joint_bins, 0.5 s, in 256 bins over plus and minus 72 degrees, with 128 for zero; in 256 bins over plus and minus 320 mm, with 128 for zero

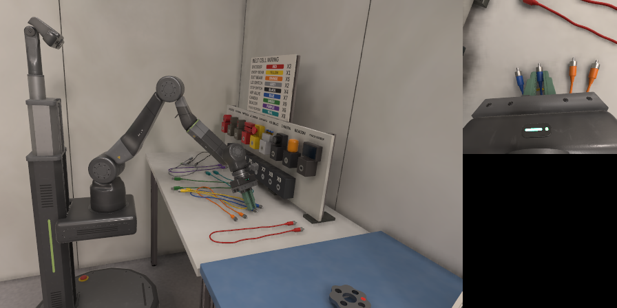R joints 20 44 86 -39 33 73, 597 -327 838, 23 -45 -86, -89 -46 0, 13. Torso joints 347. Base. Camera 106 -1295 1328, 36 90 -25, 93 -35 7

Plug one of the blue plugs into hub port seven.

125 116 128 142 133 103 0 128 128 128 128
